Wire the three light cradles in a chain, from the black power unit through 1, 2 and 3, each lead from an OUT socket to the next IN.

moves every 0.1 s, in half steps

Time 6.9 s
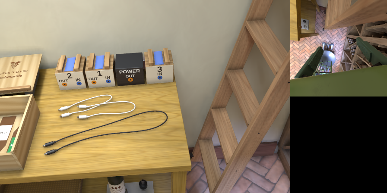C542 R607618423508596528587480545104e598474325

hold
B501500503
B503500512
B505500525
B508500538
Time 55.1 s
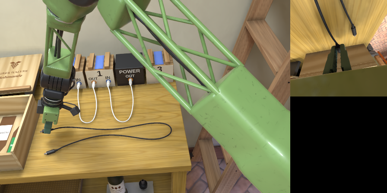C542 R400701427465593489515494401011e473547393

R504488554495542484500
R502496556496544486500
R502500556499546487500
R502502556499546487500
R501504554501544487500
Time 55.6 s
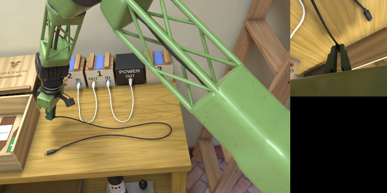C542 R401700442474597497474491404011e474549396

R502504556505544490500
R503504553506546491500
R503504553506546491500
R501504554507546493500
R501504554510546496500
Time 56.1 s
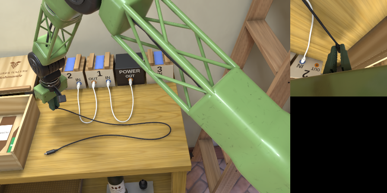C542 R402701456484598511437498422011e472554398

R503502553511546498500
R503504553513546499500
R501506554514546500500
R501508554515546502500
R501508554516546506500
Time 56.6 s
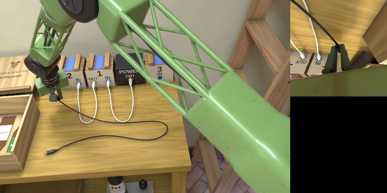C542 R402702471493596527411506455011e470560400

R500510552517544508500
R499512555518544510500
R502516558519544511500
R499518555515534509500
R500518548509518506500
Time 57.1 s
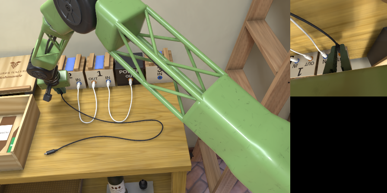C542 R402706486498590543400502492011e467568404

R500514533505508504500
R501508516
R499504506
hold
hold
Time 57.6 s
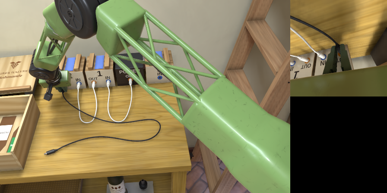C542 R402708490498589545400500495011e467572406

hold
R500500504496500500500
R501500509493500500500
R500500512493500500500
R498500511
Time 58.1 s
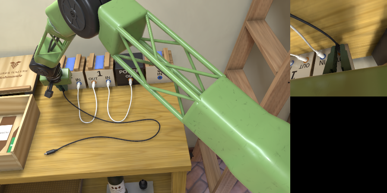C542 R402708492498591541400500495011e468573408

R498498511
R499498513
R500498514
R498498515
R499498517
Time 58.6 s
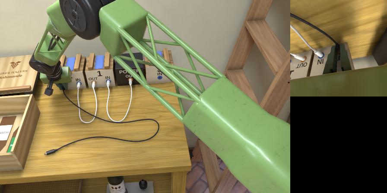C542 R402708494498592540400500495011e468575409

R499498517
R498498515
hold
hold
R499498506
R498498497
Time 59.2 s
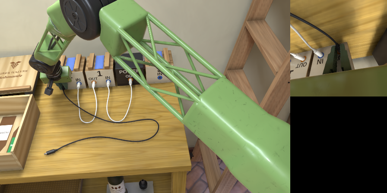C542 R402708494498592540400500495011e468575409

R500498496
hold
hold
R503498501500502500514
hold
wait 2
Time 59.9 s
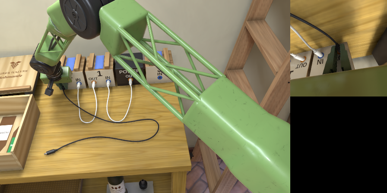C542 R402708494498591541400499495011e468574409

hold
hold
hold
hold
R500476481502494499500
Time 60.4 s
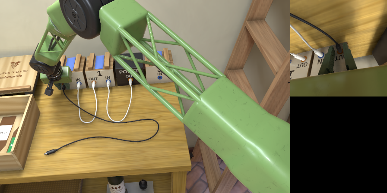C542 R402707494498591541400500495025e468574409

R501452461502486496500
R506448442506470494500
R507468434509454492500
R507482429511446491500
R508486426508444490500
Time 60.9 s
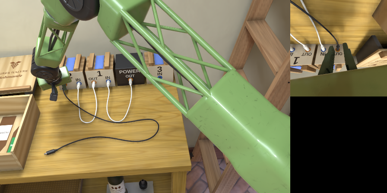C542 R403697477488588545409507460025e470558400

R507496425505444492500
R509500425503444493500
R508500424501442494500
R508502424500442496500
R510502423498444497500
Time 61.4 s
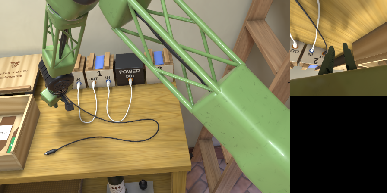C542 R405697457471589536442513420025e474547393

R510502423496446498500
R507502436496454498500
R508504452497466499500
R507504460496472500500
R507502460496470500500
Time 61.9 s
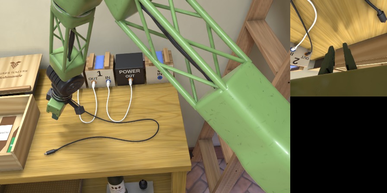C542 R407697443461590521475511404025e477542391

R506500446494460499500
R508502431493450500500
R510502423493446500500
R510504423490444499500
R507510422490444499500
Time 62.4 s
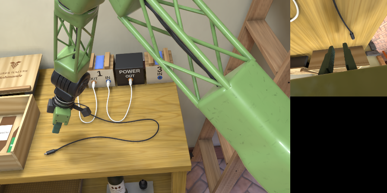C542 R409698424458591495521505402025e479539391

R504516429492450498500
R496524446492466498500
R491530463493482497500
R493524481496492498500
R495512489
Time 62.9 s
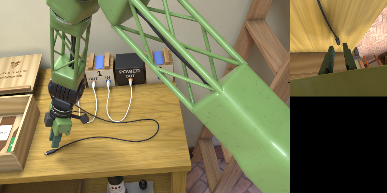C542 R408704413462591482542500409025e474544391

hold
hold
hold
R493516500502502499500
R483534499502504499500
R480542498502506499500
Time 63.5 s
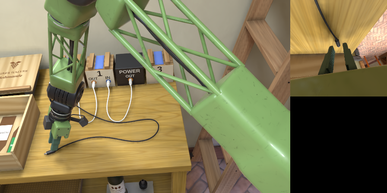C542 R406707412462591483541500409025e472547391

R485536498
R490528495500502500500
R491520496
R496510498
hold
